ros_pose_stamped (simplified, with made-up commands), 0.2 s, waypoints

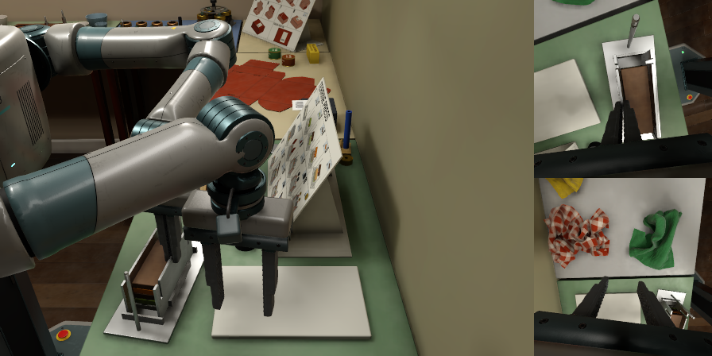R 626 -398 247, 0 0 -100, -99 13 0, 60. L 451 -138 92, 0 0 -100, -99 13 0, 4. Base. Camera 694 -874 758, -6 84 -54, 100 6 -1
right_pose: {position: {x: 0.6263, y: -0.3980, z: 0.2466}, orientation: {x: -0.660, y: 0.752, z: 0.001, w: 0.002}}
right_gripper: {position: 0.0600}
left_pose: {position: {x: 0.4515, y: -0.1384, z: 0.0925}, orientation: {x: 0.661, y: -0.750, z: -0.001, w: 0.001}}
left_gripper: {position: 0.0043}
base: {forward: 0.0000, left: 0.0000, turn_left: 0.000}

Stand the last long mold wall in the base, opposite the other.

right_pose: {position: {x: 0.6263, y: -0.3981, z: 0.2465}, orientation: {x: -0.661, y: 0.751, z: -0.001, w: 0.001}}
left_pose: {position: {x: 0.4515, y: -0.1384, z: 0.0921}, orientation: {x: 0.666, y: -0.746, z: 0.001, w: -0.001}}
left_gripper: {position: 0.0128}
base: {forward: -0.0001, left: 0.0000, turn_left: 0.000}
